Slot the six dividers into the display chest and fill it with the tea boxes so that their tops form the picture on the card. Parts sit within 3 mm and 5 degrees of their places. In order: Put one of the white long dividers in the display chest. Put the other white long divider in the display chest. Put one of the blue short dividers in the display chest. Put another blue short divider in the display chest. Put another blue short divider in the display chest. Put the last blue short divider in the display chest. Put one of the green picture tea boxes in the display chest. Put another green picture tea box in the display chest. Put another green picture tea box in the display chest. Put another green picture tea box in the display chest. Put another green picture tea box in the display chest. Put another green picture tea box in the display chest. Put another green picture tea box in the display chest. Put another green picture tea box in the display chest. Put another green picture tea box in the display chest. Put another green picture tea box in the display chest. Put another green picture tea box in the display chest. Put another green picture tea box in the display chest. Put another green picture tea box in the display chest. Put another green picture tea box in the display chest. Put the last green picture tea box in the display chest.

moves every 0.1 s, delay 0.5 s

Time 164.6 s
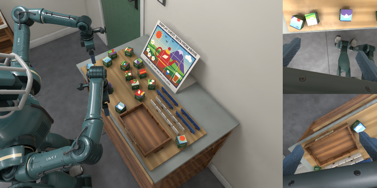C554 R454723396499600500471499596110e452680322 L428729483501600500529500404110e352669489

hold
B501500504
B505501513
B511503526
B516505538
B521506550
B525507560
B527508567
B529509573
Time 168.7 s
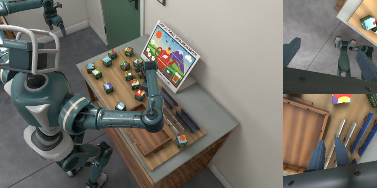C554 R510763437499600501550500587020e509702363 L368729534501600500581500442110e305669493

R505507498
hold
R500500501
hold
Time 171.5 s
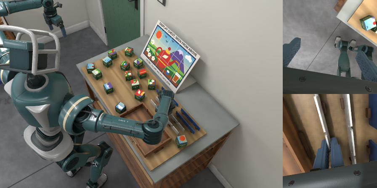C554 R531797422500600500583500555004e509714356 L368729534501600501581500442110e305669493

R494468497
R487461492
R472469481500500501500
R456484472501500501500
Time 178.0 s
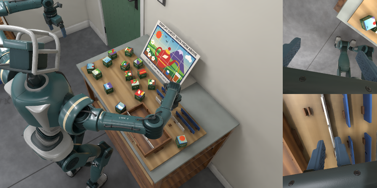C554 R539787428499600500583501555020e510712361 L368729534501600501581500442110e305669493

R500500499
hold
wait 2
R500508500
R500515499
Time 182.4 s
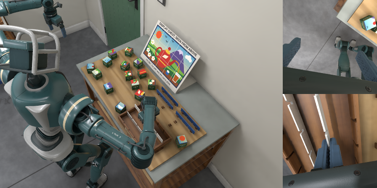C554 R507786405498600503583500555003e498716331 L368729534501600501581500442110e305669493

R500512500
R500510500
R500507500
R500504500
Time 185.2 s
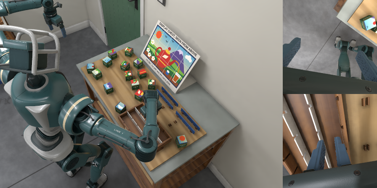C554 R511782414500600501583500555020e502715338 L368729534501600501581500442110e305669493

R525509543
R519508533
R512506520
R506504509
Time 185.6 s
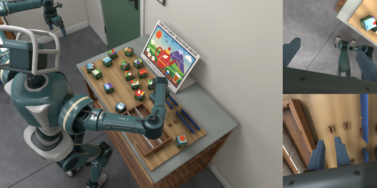C554 R523783436499600500583501555020e510712361 L368729534501600501581500442110e305669493

hold
hold
hold
R500508499
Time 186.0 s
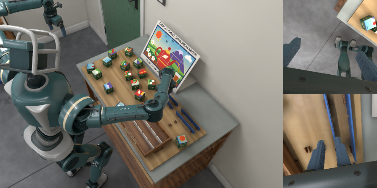C554 R533787453499600500583501555020e511714382 L368729534501600501581500442110e305669493

R500515500
R500519500
R500518500
R500514500
R500508500500499500480
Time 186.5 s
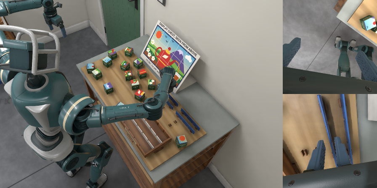C554 R534788454500600500583500555020e510715385 L368729534501600501581500442110e305669493

hold
R500501500500500500500
hold
hold
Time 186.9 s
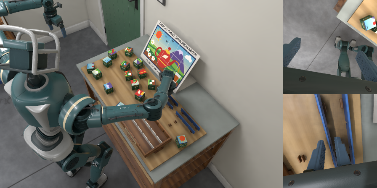C554 R533795454499600500583500555020e510718386 L368729534501600501581500442110e305669493

hold
R500499500
R500492500
R499482500
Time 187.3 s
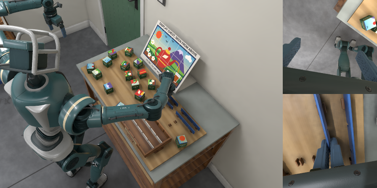C554 R534797454499600500583500556004e510719386 L368729534501600501581500442110e305669493

R497469498500503500500
R492462493500509500500
R481469484500520500500
R469481475500531500500e501486465
R462492470500538500500
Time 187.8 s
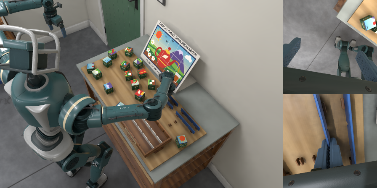C554 R534796454499600500583500556003e510719386 L368729534501600500581500442110e305669493

R459498468501542500500
R458501467501544500500
R457502466501544500500
R457503466501543500500
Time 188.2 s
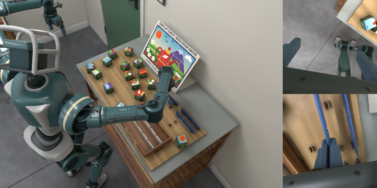C554 R529782451500600501591500542003e511713379 L368729534501600500581500442110e305669493

R459504467501542501500
R464505471501538501500
R470506477501531501500
R480505485500520501500
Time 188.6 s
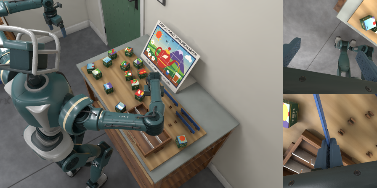C554 R512780437502600502599499484003e510711362 L368729534501600500581500442110e305669493

R490503493500511500500
R496501497
hold
hold
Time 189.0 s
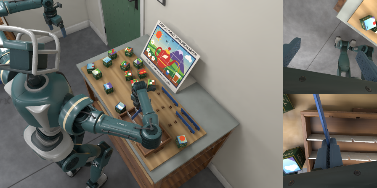C554 R495781423503600502571500430003e507713349 L368729534501600500581500442110e305669493

hold
R500502501
R500505501
R500506501
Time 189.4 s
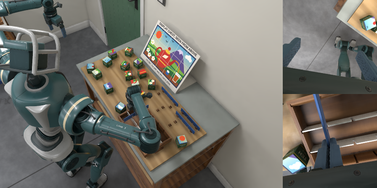C554 R490782419503600502556500417003e506714346 L368729534501600500581500442110e305669493

R500505500501500499500e500498501
R500504500
R499504499
R499504499
R498503499
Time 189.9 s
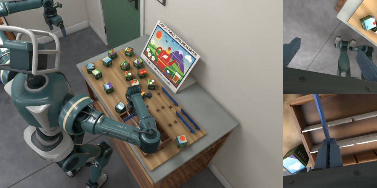C554 R489783419503600502556500417003e506714346 L368729534501600501581500442110e305669493

R499503499499500502500
R500504500498500503500
R501506501498500503500
R501508501498500502500
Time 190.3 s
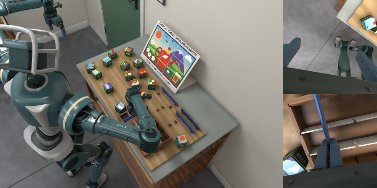C554 R489785419504600503556500417003e506714347 L368729534501600500581500442110e305668493

R500511500
R500513500
R500512500
R500510500
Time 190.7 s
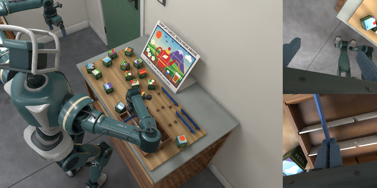C554 R489787419502600502556500417003e506714347 L368729534501600500581500442110e305668493

R500507500
R501504500
R500502500
hold
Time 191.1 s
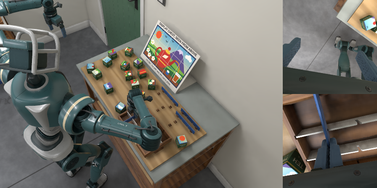C554 R489792419500600500556500417003e507715349 L368729534501600501581500442110e305668493

hold
R500500500
hold
hold
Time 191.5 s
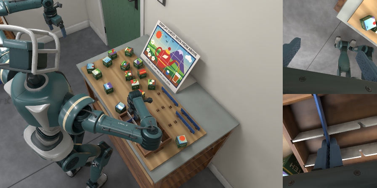C554 R489795419500600500556500417003e507716350 L368729534501600501581500442110e305668493

hold
R500500500500500500517
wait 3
R500497500
R500489500
R500480500
R501475501500499500500
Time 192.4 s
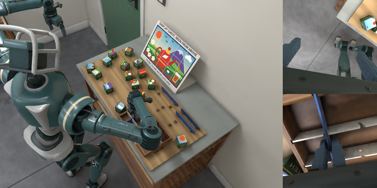C554 R489795419500600500556500417015e507716350 L368729534501600501581500442110e305668493

R507477505500494500500
R520487515500483500500
R533496526500472501500
R544500534500463501500
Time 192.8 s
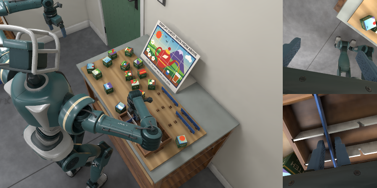C554 R489793419500600500556500417020e507716349 L368729534501600501581500442110e305668493

R551500539500457500500e507495537
R553500540500454499500
R553501540500454499500
R553504540500454500500
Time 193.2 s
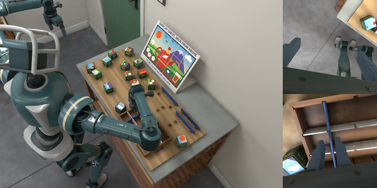C554 R493784422500600500565500424020e507714350 L368729533501600501581500442110e305668493

R551506539501456500500
R547507535501460499500
R537507528501468499500
R523506517501479499500
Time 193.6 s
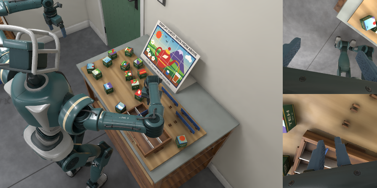C554 R514784438499600500597501475020e510713365 L368729534501600501581500442110e305668493

R511503508500490499500
R505501502500497499500
R501501501500499499500
hold
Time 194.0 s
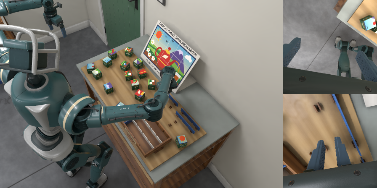C554 R535786455499600500593501538020e510715386 L368729534501600501581500442110e305668493

hold
R501507500
R501515500
R500519500
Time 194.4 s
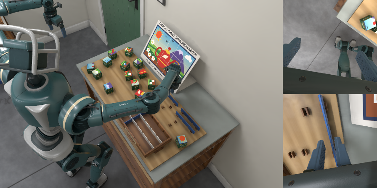C554 R542787460499600500583501556020e508718394 L368729534501600501581500442110e305668493

R500518500
R500513500
R499508500501500500480
hold
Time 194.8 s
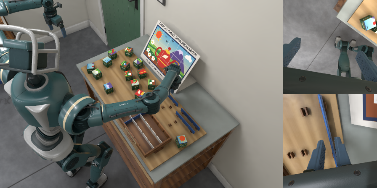C554 R542789460500600500583500556020e508718394 L368729534501600501581500442110e305668493

R500501500500500500500
hold
hold
hold
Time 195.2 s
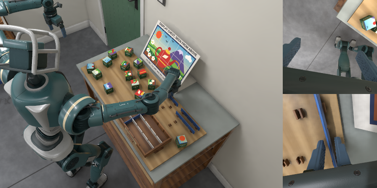C554 R542796460499600500583501556020e507722396 L368729534501600501581500442110e305668493

R500499500
R500492500
R499482500500501500500
R496468496500504500500
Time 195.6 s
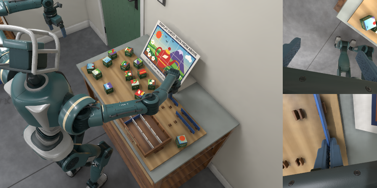C554 R542797460500600500583500556004e507722396 L368729534501600501581500442110e305668493

R491460489500509500500e507476478
R480469476500521500500
R468483463500532500500
R462494455501538500500
R459498452501541500500
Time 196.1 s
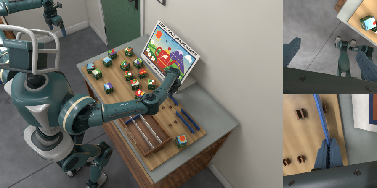C554 R542793460500600500583500555003e508720395 L368729534501600500581500442110e305668493

R457501451500543500500
R458502452501542501500
R458503451501543501500
R459504453501542501500
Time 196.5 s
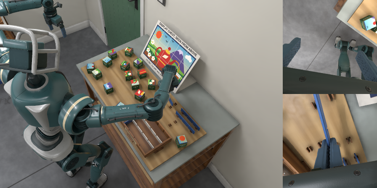C554 R533780450501600501596499529003e511712379 L368729534501600500581500442110e305668493

R463505458501537500500
R469506465501531500500
R479505477500521501500
R489503488500511501500
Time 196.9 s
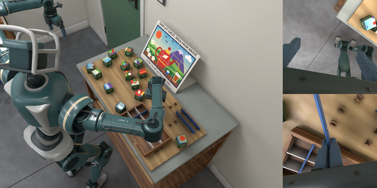C554 R516780429502600502595499468003e508712354 L368729534501600500581499442110e305668493

R496501495
hold
hold
hold
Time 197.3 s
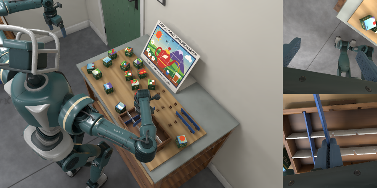C554 R500782411504600503564500423003e501715335 L368729534501600500581500442110e305668493

R501503500500501500500
R501505500500501499500
R500506500
R499505500
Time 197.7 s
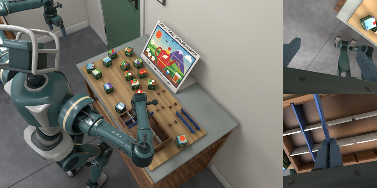C554 R497782408503600502556500417003e499715332 L368729534501600501581500442110e305668493

R500505500
R500504500
R499503500
R498502499
R499503499499500501500
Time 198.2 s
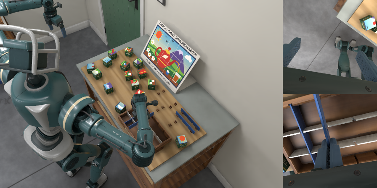C554 R497784408504600502555500417003e499715333 L368729534501600501581500442110e305668493

R500505500498500503500
R501507501498500503500
R502508501499500502500
R501510500
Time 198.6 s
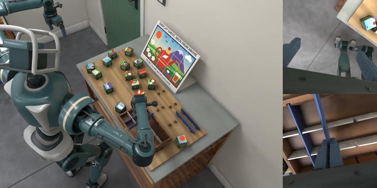C554 R497786408504600502555500417003e499715333 L368729534501600501581500442110e305668493

R500513500
R500513500
R500510500
R500507500
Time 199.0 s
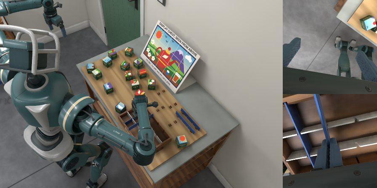C554 R497788408501600500555500417003e500715335 L368729534501600501581500442110e305668493

R500504500
R500502500
hold
hold
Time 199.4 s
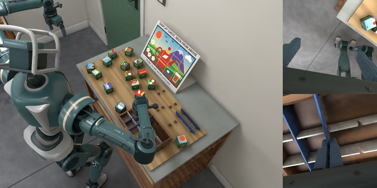C554 R497793408500600500555500417003e501716336 L368729534501600501581500442110e305668493

R500500500
hold
hold
hold
R500500500500500500517
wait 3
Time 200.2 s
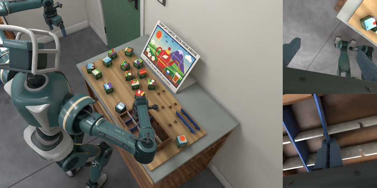C554 R497794408500600500555500417003e501716336 L368729534501600500581500442110e305669493

hold
hold
R500497500
R500490500
R501482500
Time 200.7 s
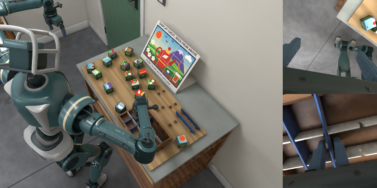C554 R497794408500600500555500417020e501716336 L368729534501600501581500442110e305668493

R502475500500499500500
R508476500500494500500
R523487502500483500500
R540497503499472501500
R554500504499463501500
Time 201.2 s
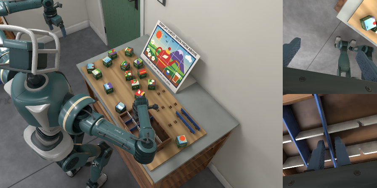C554 R497793408500600500555500417020e501716336 L368729534501600501581500442110e305668493

R562500504500457500500
R565500504501454500500
R565501505501453500500
R563504505500454499500e513499528
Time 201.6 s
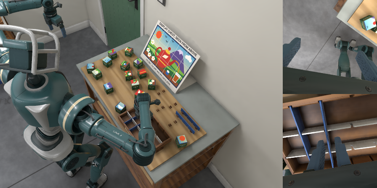C554 R502784408500600500565500424020e500715334 L368729534501600501581500442110e305668493

R561506504500457499500e512499532
R556507504500461499500e511501535
R546507503500467499500
R529505502500479499500
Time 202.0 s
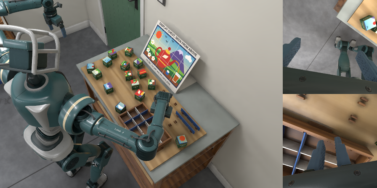C554 R527784410499600500597501474020e503715340 L368729534501600501581500442110e305668493

R515503501500489499500
hold
hold
hold
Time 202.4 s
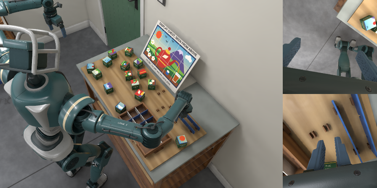C554 R553786412499600500593501537020e508715354 L368729534501600501581500442110e305669493

R501508500
R501515500
R500519500
R500519500
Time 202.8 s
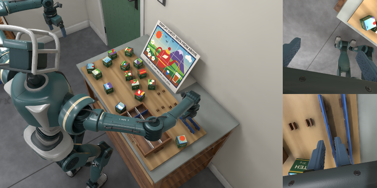C554 R561787413499600500583501556020e510716361 L368729534501600501581500442110e305668493

R500514500
R500508500500500500480
hold
hold
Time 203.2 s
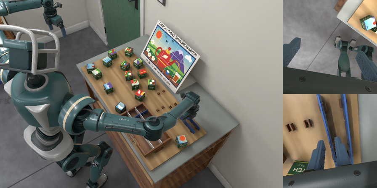C554 R561791413500600500583501556020e510717361 L368729534501600501581500442110e305668493

hold
hold
hold
R500499500
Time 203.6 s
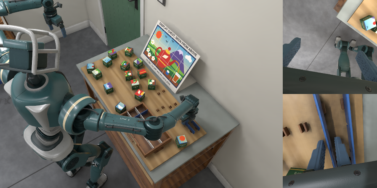C554 R561797413499600500583501556020e510719363 L368729534501600501581500442110e305668493

R500492500
R499483500
R496468499500503500500
R490458498501509500500
R475463493501520500500
